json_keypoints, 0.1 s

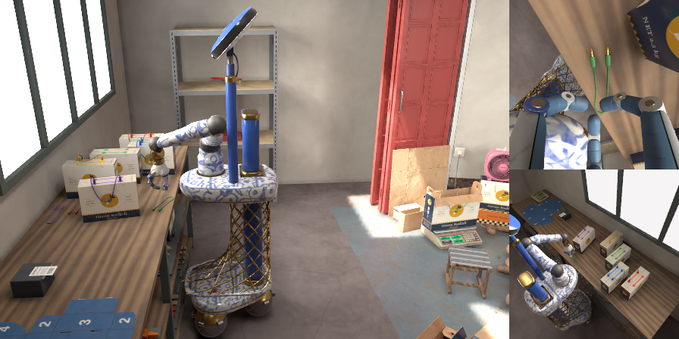R 305 178 109, -2 -12 -99, 58 -81 8, 19, tips 0 -18 133, 15 8 133, -16 9 132. Base. Camera -28 2340 1039, -6 -93 -36, -100 7 -1
{"arm": {"points": [307.7, 192.1, 228.2, 293.9, 194.0, 107.4, 316.7, 162.1, 110.7], "thumb": [0.0, -17.9, 132.6], "index": [15.2, 8.4, 132.7], "middle": [-15.6, 8.7, 132.4]}, "base": [0.0, 0.0, 0.000]}

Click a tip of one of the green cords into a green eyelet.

{"arm": {"points": [315.1, 192.7, 190.7, 296.9, 198.6, 70.6, 312.4, 162.2, 73.0], "thumb": [0.0, -17.6, 132.4], "index": [15.6, 8.3, 132.6], "middle": [-15.9, 8.4, 132.3]}, "base": [0.0, 0.1, 0.000]}
